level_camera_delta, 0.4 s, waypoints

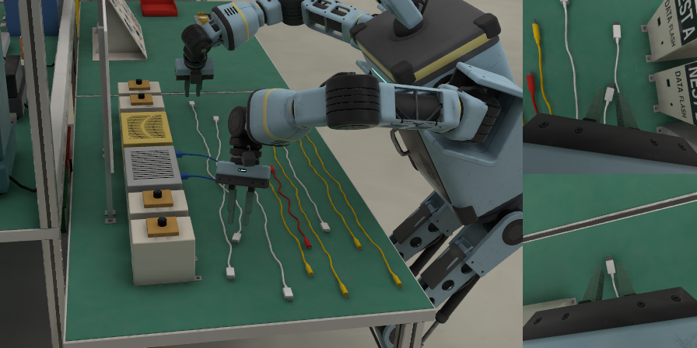R -172 821 2168, -9 91 41, 98 0 21, 23. L -11 820 1406, -6 90 -42, -99 0 15, 23. Base. Camera 868, 2 45 89, 100 -5 0

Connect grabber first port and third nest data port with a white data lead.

R499532501500502500500 L498535501500502500501 B500500500
